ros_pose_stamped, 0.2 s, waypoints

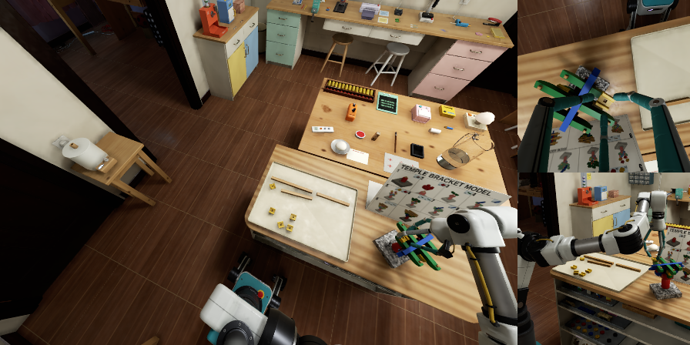R 604 -437 198, 1 2 -100, 57 82 2, 43, tips 0 -28 199, 24 14 199, -24 14 199. Base. Camera 219 23 933, 41 25 -88, 50 -87 -1
pose: {position: {x: 0.6040, y: -0.4370, z: 0.1981}, orientation: {x: -0.297, y: -0.955, z: -0.011, w: 0.000}}
gripper: {position: 0.0428}
thumb: {thumb_x: 0.0000, thumb_y: -0.0277, thumb_z: 0.1992}
index: {index_x: 0.0241, index_y: 0.0141, index_z: 0.1994}
middle: {middle_x: -0.0238, middle_y: 0.0144, middle_z: 0.1993}
base: {forward: 0.0000, left: 0.0000, turn_left: 0.000}

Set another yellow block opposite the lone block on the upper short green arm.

pose: {position: {x: 0.6040, y: -0.4369, z: 0.2125}, orientation: {x: -0.297, y: -0.955, z: -0.002, w: 0.000}}
gripper: {position: 0.0435}
thumb: {thumb_x: 0.0000, thumb_y: -0.0280, thumb_z: 0.1993}
index: {index_x: 0.0240, index_y: 0.0141, index_z: 0.1996}
middle: {middle_x: -0.0238, middle_y: 0.0143, middle_z: 0.1995}
base: {forward: 0.0000, left: 0.0001, turn_left: 0.000}
